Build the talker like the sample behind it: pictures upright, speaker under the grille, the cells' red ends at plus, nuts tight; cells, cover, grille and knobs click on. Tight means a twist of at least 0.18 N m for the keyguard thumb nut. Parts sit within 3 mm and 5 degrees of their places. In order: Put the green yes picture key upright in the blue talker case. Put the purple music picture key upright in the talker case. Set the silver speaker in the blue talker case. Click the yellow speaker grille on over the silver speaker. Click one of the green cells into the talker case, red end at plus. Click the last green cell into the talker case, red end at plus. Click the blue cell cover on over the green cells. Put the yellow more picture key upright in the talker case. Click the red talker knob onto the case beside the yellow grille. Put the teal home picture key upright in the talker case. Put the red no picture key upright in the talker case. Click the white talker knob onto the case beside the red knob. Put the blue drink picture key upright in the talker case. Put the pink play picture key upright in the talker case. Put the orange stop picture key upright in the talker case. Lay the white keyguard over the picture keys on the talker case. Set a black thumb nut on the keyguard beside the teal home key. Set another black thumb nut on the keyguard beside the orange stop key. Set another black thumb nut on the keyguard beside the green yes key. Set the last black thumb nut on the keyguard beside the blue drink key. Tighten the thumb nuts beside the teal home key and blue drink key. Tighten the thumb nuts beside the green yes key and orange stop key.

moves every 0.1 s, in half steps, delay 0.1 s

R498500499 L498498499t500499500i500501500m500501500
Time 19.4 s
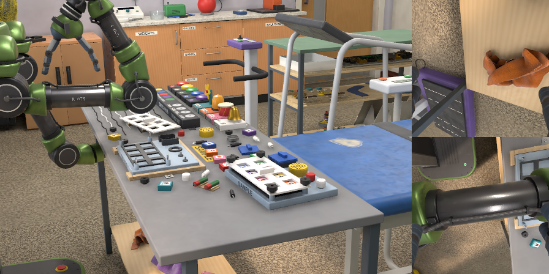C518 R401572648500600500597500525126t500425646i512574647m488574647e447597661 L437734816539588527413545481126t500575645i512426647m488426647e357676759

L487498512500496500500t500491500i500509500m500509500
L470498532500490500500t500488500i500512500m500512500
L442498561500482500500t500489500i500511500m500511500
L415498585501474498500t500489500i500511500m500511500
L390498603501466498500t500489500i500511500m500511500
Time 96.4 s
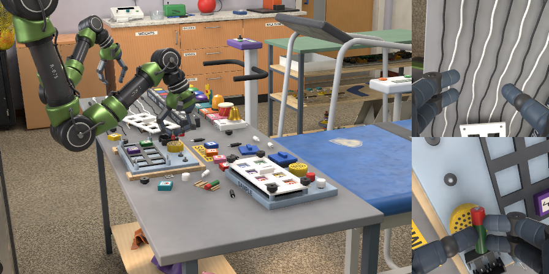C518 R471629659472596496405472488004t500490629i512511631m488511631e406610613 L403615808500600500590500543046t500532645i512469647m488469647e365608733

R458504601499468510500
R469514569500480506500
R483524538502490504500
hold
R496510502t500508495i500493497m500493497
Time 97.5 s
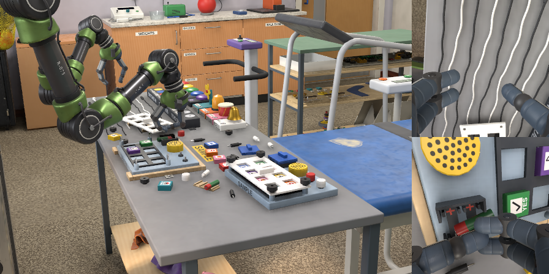C518 R464633677467594489411466470000t500499624i512503627m488503627e410608622 L403615808500600500590500543046t500532645i512469647m488469647e365608733

R504462471501506498500t500488503i500510502m500510502 L527502441500534500500t500503500
R514460425501520496500t500480505i500517503m500517503 L547506406503560500500
R524470381501532493500i500516503m500516503 L558508378507580501500
R527480349502544491500 L564508365517596502500
R530482340502550489500i500504500m500504500 L560508367526602504500
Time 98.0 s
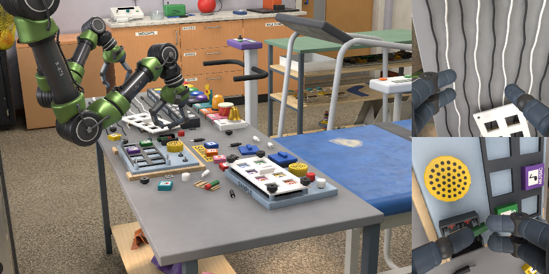C518 R466627667469595493408468479016t500483629i512516630m488516630e409609618 L410616794500600502599500513053t500536645i512466647m488466647e364610725

R529484338501554487500i500501500m500501500 L557508380536604502500
R529482338498556487500 L551508396541602501500
R529484338495560488500 L546508413547600501500
R528482339495562488500 L541508425551598502500
R531484339493562486500 L538508435553596503500
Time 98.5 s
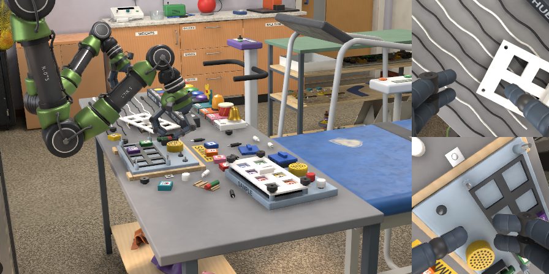C518 R471624635476597505404476514024t500479629i512520631m488520631e400611606 L420618770507597524584508447053t500536645i512466647m488466647e358612709

R531482339493562486500 L537508442554596505500
R531484339491562486500 L537508448554596505500
R530482340489562488500 L536508452554596507500
R530482340488560490500 L535508454553596509500
R531482339488560490500 L533508452553596512500
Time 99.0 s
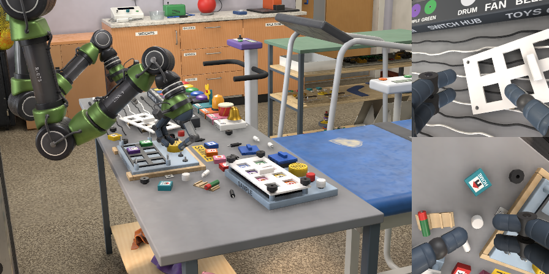C518 R478620596490599509422487561024t500479629i512520631m488520631e399612603 L430620756536579549522544413053t500536645i512466647m488465647e347611700

R531484339488556492500 L536504452553596512500
R531484345488552492500 L536500452553596512500
R528484358488546495500 L538496451552596513500
R524486378490538496500 L536498449552596516500
R519488405491528498500 L530504447550596519500
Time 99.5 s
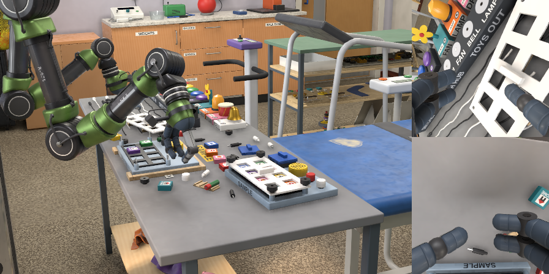C518 R484616562498600504454496588024t500479629i512520631m488520631e410610596 L439620745565564541461575446053t500536645i512466647m488465647e339610700

R512490434494518498500 L523508443548598523500
R507494464 L519508442547598525500
R502496486 L517506443547596525500
L517504443546596526500
L517502443547596528500
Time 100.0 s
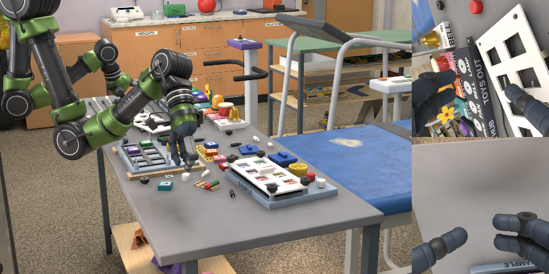C518 R486615547500600501466499594024t500479629i512520631m488520631e416608592 L445621732575565511434573517053t500536645i512466647m488465647e339610703

L516500445546596532500
L516502445545596534500
L514502444544594535500
L516502442542594537500
L518500439541596538500
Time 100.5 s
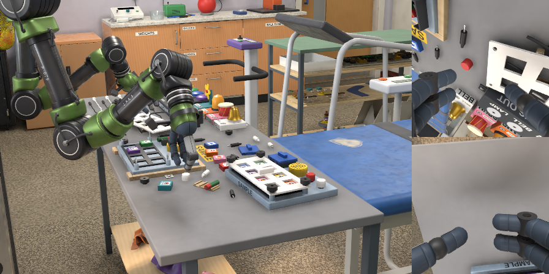C518 R486615547500600500466500594024t500479629i512520631m488520631e415608592 L448623719557581487459541581053t500536645i512466647m488465647e348612707

L522500437541596538500
L528502431538596538500
L533504423537598537500
L542504412534600534500
L550504403530602529500
